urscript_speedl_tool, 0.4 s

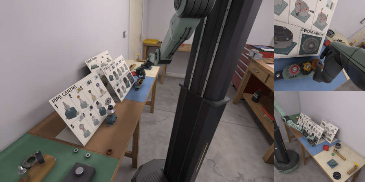R 52 590 1299, -2 100 -5, -58 3 81, 19, tips 22 30 129, 23 83 130, 8 53 89, -13 48 80. Base. Camera 654, 2 49 87, 100 -3 0

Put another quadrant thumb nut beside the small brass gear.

speedl(in_tool([0.024, -0.016, -0.080, -0.01, -0.09, -0.02]), a=5)
rq_move(213)
set_thumb([0.000, 0.000, 0.000])
set_index([0.000, 0.000, 0.000])
set_middle([0.000, 0.000, 0.000])
set_ring([0.000, 0.000, 0.000])
set_base([0.000, 0.000, 0.000])
